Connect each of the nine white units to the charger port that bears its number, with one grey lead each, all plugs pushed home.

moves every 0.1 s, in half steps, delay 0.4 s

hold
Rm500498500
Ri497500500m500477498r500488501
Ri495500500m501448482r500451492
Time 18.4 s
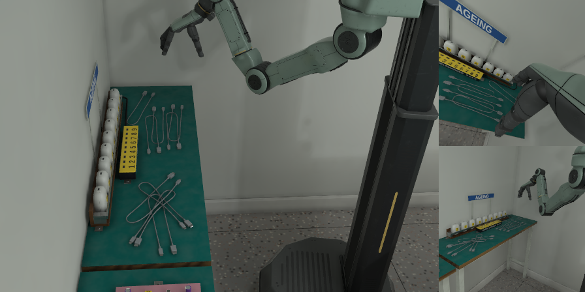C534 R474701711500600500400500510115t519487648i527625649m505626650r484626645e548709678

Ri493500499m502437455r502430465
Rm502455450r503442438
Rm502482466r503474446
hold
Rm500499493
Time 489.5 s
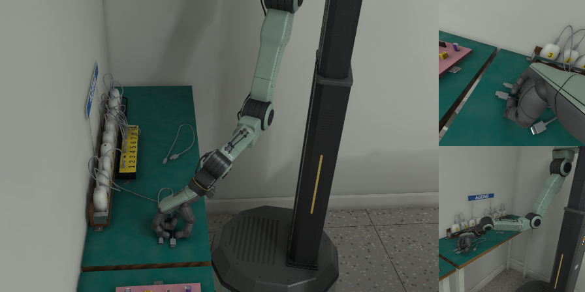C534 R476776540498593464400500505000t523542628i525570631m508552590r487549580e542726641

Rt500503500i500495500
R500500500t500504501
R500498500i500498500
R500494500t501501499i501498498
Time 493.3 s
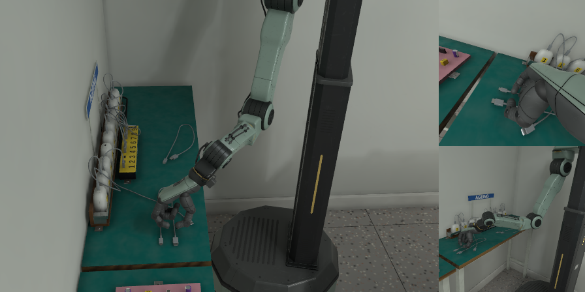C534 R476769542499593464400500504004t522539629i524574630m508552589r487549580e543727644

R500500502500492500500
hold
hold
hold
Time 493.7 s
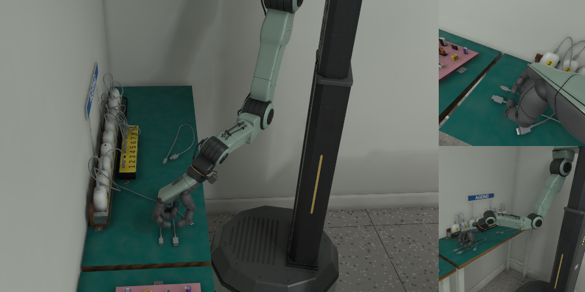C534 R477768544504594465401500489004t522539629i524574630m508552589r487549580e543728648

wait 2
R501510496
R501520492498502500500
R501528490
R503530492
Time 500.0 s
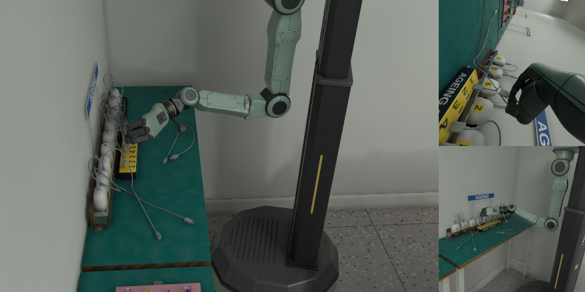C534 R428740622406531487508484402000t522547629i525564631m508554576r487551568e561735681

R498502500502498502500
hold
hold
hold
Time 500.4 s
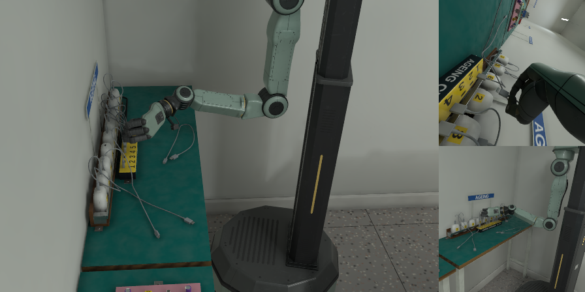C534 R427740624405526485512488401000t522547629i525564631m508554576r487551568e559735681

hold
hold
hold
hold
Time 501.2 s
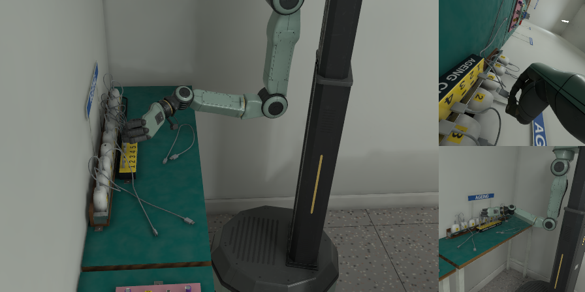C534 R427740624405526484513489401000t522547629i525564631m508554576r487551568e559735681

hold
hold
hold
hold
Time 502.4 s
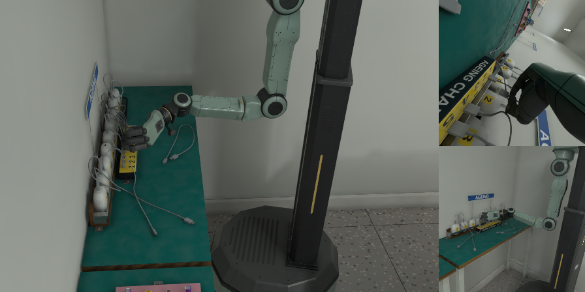C534 R426750623404520482518496402000t522547629i525564631m508554576r487551568e558735681

R500514500
R500514500
R500514500t501505497i501495497
R500516500t502506497i501494497
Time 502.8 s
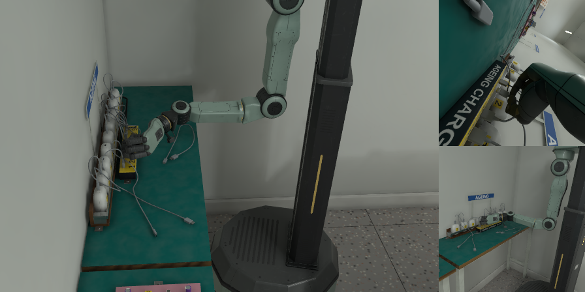C534 R426756623404520482518497402000t522547629i525564631m508554576r487551568e558735680

Ri501493496r500501500
Rt502507496i501492496m500500499
Rt502508496i502491495
Rt502509495
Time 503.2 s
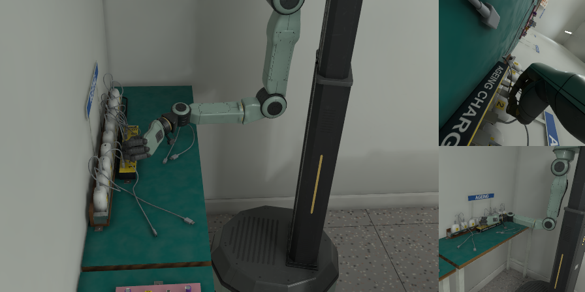C534 R426757622404520482518496402000t521548629i525565631m508554576r487551568e558735680

hold
hold
R500508500
R500504500
R498498500
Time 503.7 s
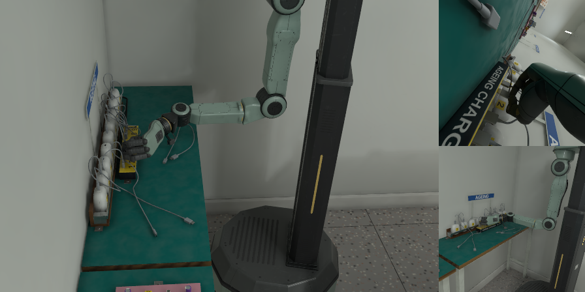C534 R426757622404520482518496402000t521548629i525565631m508554576r487552568e558735680

R498492500
hold
R500494500t501506497i500494497r500500499
Rt501505497
Rt501504498i501496498
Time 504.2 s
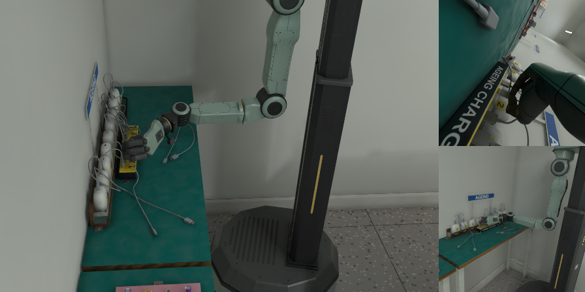C534 R426756623404521482518497402000t522548629i525564631m508554576r487552568e558735680

Rm500500501r500500501
hold
hold
R500500500501498496500
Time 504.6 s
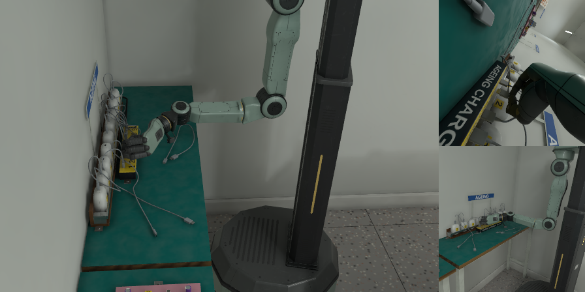C534 R426755623404520482518497402000t522548629i525564631m508554576r487552567e558735680

R500500500503498492500
R502500502505500491500
R502502502505500491500
R502502500505500491500
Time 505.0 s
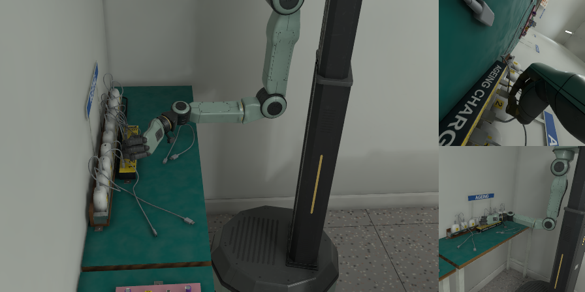C534 R426755622404521482518497402000t522547629i525564631m508554576r487552568e558735680

R500500500503500492500
hold
hold
hold
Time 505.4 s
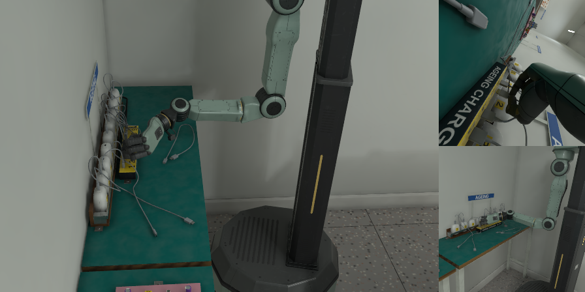C534 R426756623406528482519499402000t522547629i525564631m508554576r487552568e557735680

R502502502
R505502503
R505502503
R502502502
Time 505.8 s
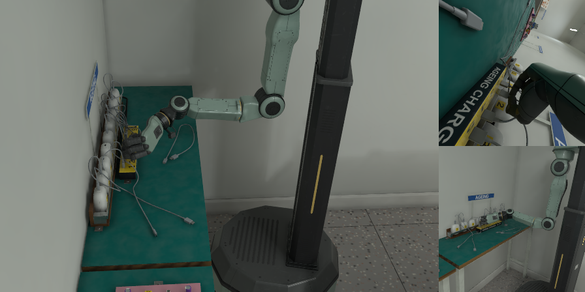C534 R426756623406531482518499402000t522547629i525564631m508554576r487552568e556735680

R500506500
R500508500
R500510500i500495497r500499500
R502514500t501506497
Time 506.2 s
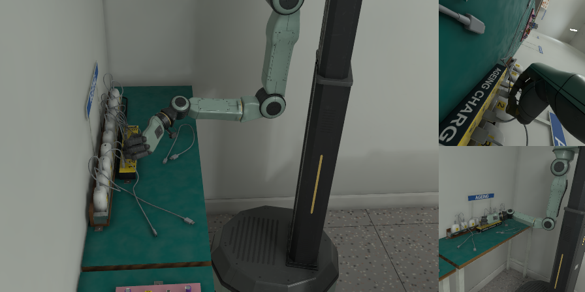C534 R427756623406530482518499402000t522547629i525564631m508554576r487552568e557735680

Ri501493497
Rt502507496i502492496m500500499
Rt502508496i502492495r500501499
Rt502509495i502491494
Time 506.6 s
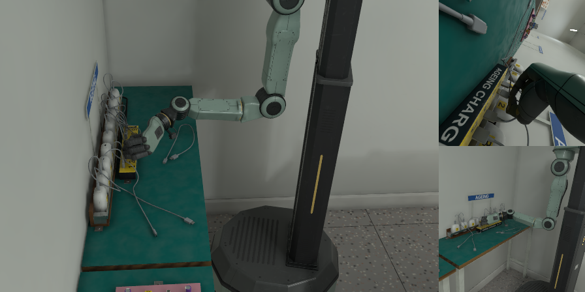C534 R427757623406530482518499402000t521547629i525565631m508554576r487551568e557735680

Ri501491495
hold
hold
R500508500
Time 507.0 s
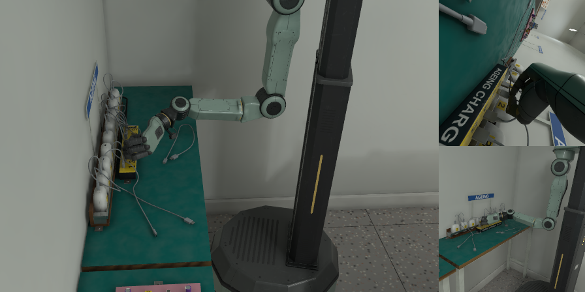C534 R427757623406530482518499402000t521547629i525564631m508554576r487552567e557735680

R500504500
R500500498
R500498498
R497498496500506500500
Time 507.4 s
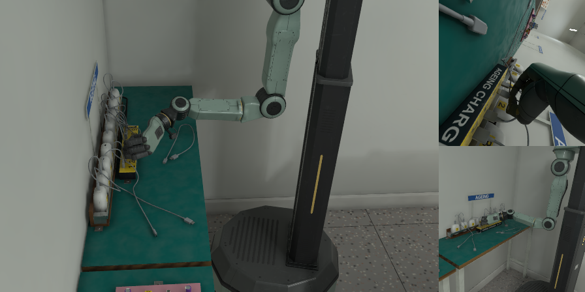C534 R427757623406530482518499402000t521547629i525564631m508554576r487552567e557735680

R495498495500512500500t501507497i501494496
R495498495500510500500t501504498i501496498
R497500496500506500500r500500501
R498502500m500500501r500499501
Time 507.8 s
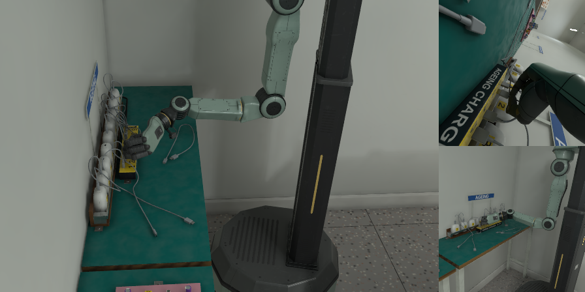C534 R427757623406531484517499401000t522547629i525564631m508554576r487552567e557735680

R500506500
R500510500
R500510500t501506497i501495497
R502510502i501494497
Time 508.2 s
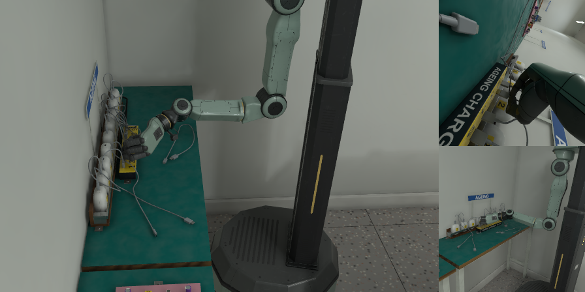C534 R426757623406531489511499401000t522547629i525564631m508554576r487552568e558735680

R502510502t501507496i501493496
R502510502t502508496i502492495m500500499
Rt502509496i502491495r500501499
Rt502509495
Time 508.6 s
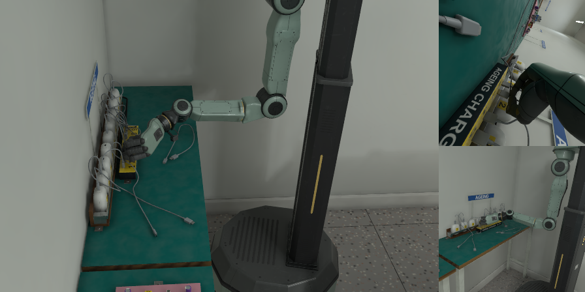C534 R426757623405531489511499401000t521548629i525565631m508554576r487551568e558735680

hold
hold
R502516502t503514492i503486491m500500501r500499501
R502522502t504517489i504482488
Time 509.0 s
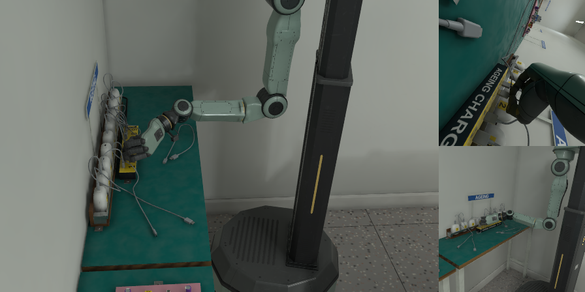C534 R426757623405531489511499401000t521548629i525565632m508554576r487552567e558735681

R502524502t504518489i504482488
R502526500
R502524500m500500499r500501499
R502526500
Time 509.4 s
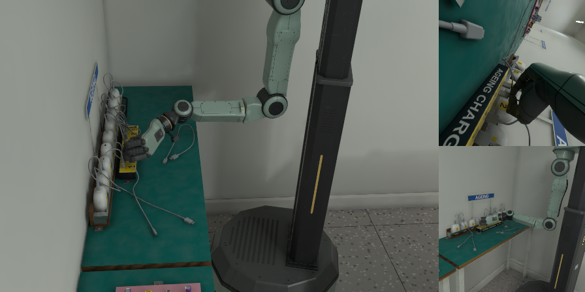C534 R427759623405530489511499401000t521548629i525565632m508554576r487551568e559735681

R502528500
hold
hold
R502518500
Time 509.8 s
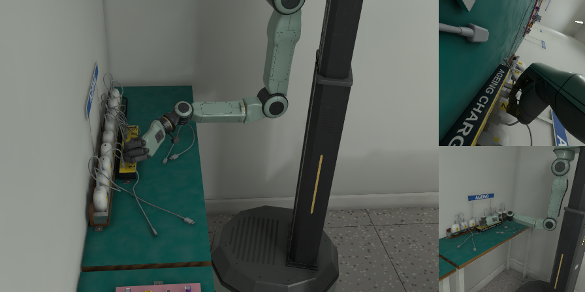C534 R427759623405530489511498401000t521548629i525565632m508554576r487552567e559735681

R502510500
R500504500t503512492i503487491m500499503r500498503
R500500500t502505497i501494496m500498509r500497508
R500498500t501496500i500504499m500500510r500498507
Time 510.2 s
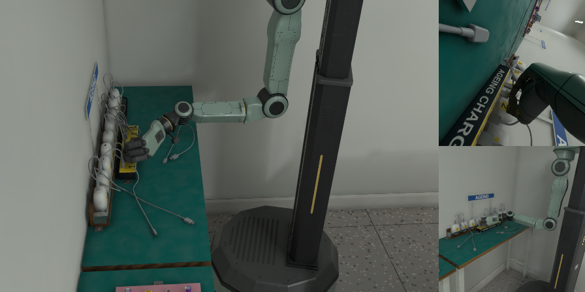C534 R427759623405530489511498401000t521548629i525565632m508554575r487552567e559735681

Rt501491500i499509499m500500508r500498508
R500498500t501490500i499510499m500500506r500499506
Rt500494500i499506500
Rt500499500i500501500
